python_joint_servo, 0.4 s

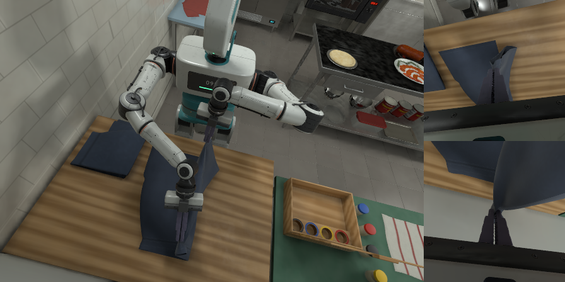R joints 94 6 -106 68 -124 55 -108, 710 7 990, 71 8 -70, -11 99 0, 4. L joints 111 23 -84 118 -72 91 -89, 333 31 1092, 10 -5 -99, 9 99 -4, 2. Torso joints 390. Base. Camera 820 21 1805, -56 4 -83, -15 98 15
right.servo_j([1.648, 0.112, -1.851, 1.180, -2.168, 0.959, -1.886])
right.gripper.move(0.004)
left.servo_j([1.941, 0.400, -1.459, 2.054, -1.258, 1.592, -1.550])
left.gripper.move(0.002)
torso.move(0.390)
base.move(0.000, 0.000, 0.000)

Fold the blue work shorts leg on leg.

right.servo_j([1.629, -0.006, -1.835, 1.062, -2.131, 0.928, -1.964])
right.gripper.move(0.001)
left.servo_j([1.946, 0.479, -1.455, 2.117, -1.249, 1.601, -1.492])
left.gripper.move(0.000)
base.move(0.000, 0.000, -0.063)
